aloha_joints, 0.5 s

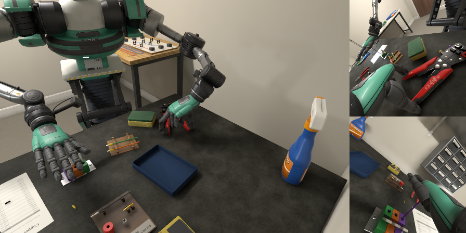R joints 92 53 -110 106 0 -40 95, 614 -147 51, 47 9 -88, 85 23 47, 30, tips 55 104 75, 27 143 97, 4 154 102, -18 145 97, -40 123 85. L joints 62 45 -56 75 102 -83 -83, 519 206 17, 1 -3 -100, 23 97 -2, 94, tips 15 8 124, 23 -102 125, 6 -101 125, -10 -40 66, -21 -39 59. Torso joints 224. Base. Camera 1059 -67 457, -76 36 -54, 43 90 0
[1.087, 0.789, -0.973, 1.316, 1.788, -1.454, -1.451, 0.98, 0.015, 0.008, 0.124, 0.023, -0.102, 0.125, 0.006, -0.101, 0.125, -0.010, -0.040, 0.066, -0.021, -0.039, 0.059, 1.599, 0.919, -1.917, 1.853, -0.005, -0.692, 1.652, 0.31, 0.055, 0.104, 0.075, 0.027, 0.143, 0.097, 0.004, 0.154, 0.102, -0.018, 0.145, 0.097, -0.040, 0.123, 0.085, 0.224, 0.000, 0.000, 0.000]

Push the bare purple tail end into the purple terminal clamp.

[1.088, 0.789, -0.973, 1.315, 1.788, -1.455, -1.451, 0.98, 0.015, 0.008, 0.124, 0.023, -0.102, 0.125, 0.006, -0.102, 0.125, -0.010, -0.040, 0.066, -0.022, -0.039, 0.059, 1.591, 0.925, -1.910, 1.838, 0.007, -0.659, 1.664, 0.32, 0.056, 0.104, 0.075, 0.027, 0.143, 0.097, 0.004, 0.154, 0.102, -0.018, 0.145, 0.097, -0.039, 0.123, 0.086, 0.224, 0.000, 0.000, 0.000]
